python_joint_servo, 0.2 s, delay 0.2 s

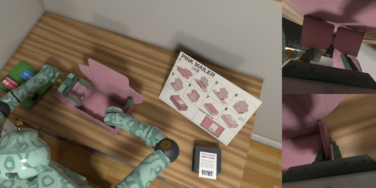R joints 99 27 -107 108 83 -88 120, 529 -99 848, 42 -4 -91, -9 -100 0, 22. L joints 52 40 -44 78 154 -85 120, 528 134 904, -7 -97 -23, 100 -7 1, 81. Torso joints 264. Base. Camera 107 -379 2100, 41 19 -89, 42 -91 0
right.servo_j([1.720, 0.473, -1.869, 1.880, 1.441, -1.536, 2.103])
right.gripper.move(0.022)
left.servo_j([0.900, 0.695, -0.764, 1.364, 2.679, -1.488, 2.091])
left.gripper.move(0.081)
torso.move(0.264)
base.move(0.000, 0.000, 0.000)

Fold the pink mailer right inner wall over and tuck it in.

right.servo_j([1.715, 0.472, -1.870, 1.871, 1.437, -1.531, 2.095])
left.servo_j([0.899, 0.689, -0.773, 1.347, 2.666, -1.491, 2.088])
left.gripper.move(0.083)
